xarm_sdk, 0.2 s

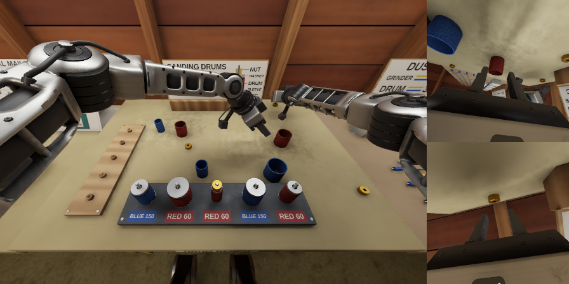R 764 -324 890, 84 -7 -53, 8 100 0, 43. L 492 -174 934, 8 -65 -75, 99 13 0, 43. Base. Head 0 47. Camera 120 0 1260, 68 0 -73, 0 -100 0
right.set_servo_cartesian([764.3, -323.8, 889.9, 180.0, 57.7, 175.4])
right.set_gripper_position(334)
left.set_servo_cartesian([491.6, -173.7, 933.5, -179.7, 41.0, 97.6])
left.set_gripper_position(333)
base.move(0.0, 0.0, 0.0)
head.move(0.0, 47.0)

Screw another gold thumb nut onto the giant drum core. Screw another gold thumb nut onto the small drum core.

right.set_servo_cartesian([765.0, -324.2, 888.7, 179.9, 57.9, 175.2])
left.set_servo_cartesian([547.3, -164.3, 922.8, -179.8, 46.4, 108.5])
